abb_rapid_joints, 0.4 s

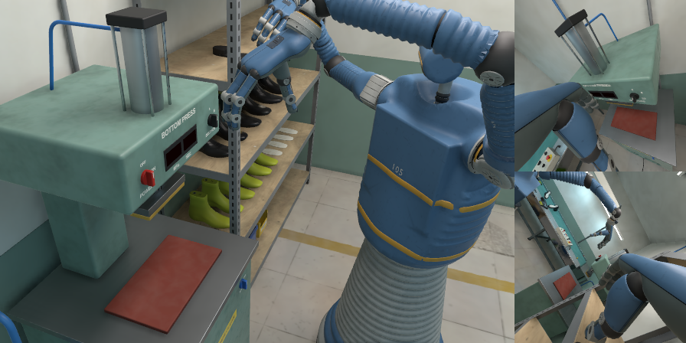R joints 121 106 118 105 -51 -88 -49, 364 -620 1420, 59 4 -81, 44 82 37, 109, tips 27 8 198, 37 143 200, 7 143 200, -22 144 194. L joints 144 14 69 79 110 77 -120, 670 -2 1435, 0 0 -100, -100 0 0, 154, tips 26 17 196, 37 -167 198, 7 -168 200, -22 -169 194. Torso joints 297. Camera 1125 954 1897, -36 -77 -52, -91 41 2
T_ROB_R: MoveAbsJ [121.0,105.8,117.7,104.7,-50.9,-87.6,-48.9], vmax, fine, tool0;
T_ROB_R: g_MoveTo 109.3;
T_ROB_R: Set_thumb [26.7,7.5,198.5];
T_ROB_R: Set_index [36.9,142.8,200.0];
T_ROB_R: Set_middle [7.1,142.7,199.6];
T_ROB_R: Set_ring [-21.9,143.8,193.7];
T_ROB_L: MoveAbsJ [144.0,14.1,69.0,79.5,109.6,77.1,-119.7], vmax, fine, tool0;
T_ROB_L: g_MoveTo 153.6;
T_ROB_L: Set_thumb [26.4,17.3,196.4];
T_ROB_L: Set_index [37.1,-167.0,198.5];
T_ROB_L: Set_middle [7.1,-167.7,199.6];
T_ROB_L: Set_ring [-22.1,-168.5,193.7];
Set_torso [296.8];

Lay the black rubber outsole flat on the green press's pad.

T_ROB_R: MoveAbsJ [117.5,100.3,120.4,95.1,-66.3,-98.4,-48.4], vmax, fine, tool0;
T_ROB_R: g_MoveTo 109.4;
T_ROB_R: Set_thumb [26.8,7.3,198.5];
T_ROB_R: Set_index [36.9,142.9,200.0];
T_ROB_R: Set_middle [7.1,142.6,199.6];
T_ROB_R: Set_ring [-22.0,143.9,193.7];
